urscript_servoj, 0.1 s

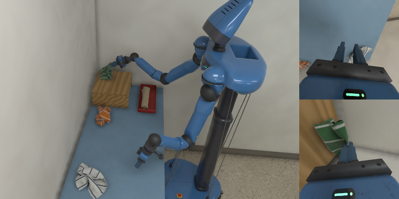R joints 29 36 77 21 -56 63, 754 -514 1103, 86 -14 -49, 50 0 87, 4. L joints 37 9 116 12 -108 -51, 459 441 983, 34 0 -94, 32 94 12, 28. Torso joints 728. Base. Camera 471 1508 2245, -3 -81 -59, -100 -3 9
servoj([0.5079, 0.6345, 1.3415, 0.3675, -0.9769, 1.1020]) # right
rq_move(245) # right
servoj([0.6404, 0.1626, 2.0217, 0.2154, -1.8900, -0.8885]) # left
rq_move(178) # left
set_torso([0.728])
set_base([0.000, 0.000, 0.0000])

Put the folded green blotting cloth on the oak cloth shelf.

servoj([0.5191, 0.5899, 1.3751, 0.3687, -0.9850, 1.0855]) # right
rq_move(248) # right
set_base([0.000, 0.000, 0.0005])
